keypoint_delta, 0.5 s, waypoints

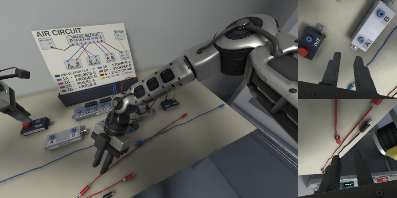R -148 383 93, -38 72 -58, 84 1 -54, 24. L -433 317 227, 1 100 2, 68 1 -73, 24. Base. Head 0 45. Camera 476, 0 71 71, 100 0 0

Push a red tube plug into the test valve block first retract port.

R566436583583508456597508503 L560488504509500509509500508 B500500500
